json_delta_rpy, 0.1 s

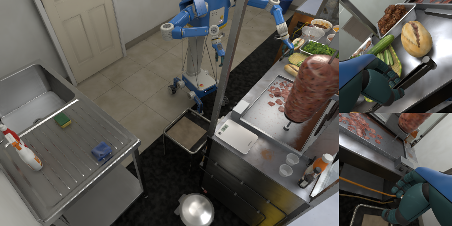R 524 -299 1011, 0 0 -100, 99 -17 0, 42, tips 15 18 124, 21 75 125, 4 75 126. L 641 328 896, 0 0 -100, -94 -34 0, 8, tips 15 -37 122, 21 -59 124, 5 -61 124. Base. Camera 1446 -1301 2026, -54 34 -77, 54 84 -1

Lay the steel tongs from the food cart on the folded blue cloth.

{"right": {"grip": 0.44}, "left": {"position": {"x": -6.2, "y": -2.7, "z": 19.1}, "grip": 0.00, "thumb": {"thumb_x": 1.0, "thumb_y": -3.0, "thumb_z": -2.0}, "index": {"index_x": 0.0, "index_y": 2.0, "index_z": -2.0}, "middle": {"middle_x": 0.0, "middle_y": 1.1, "middle_z": -1.0}}}
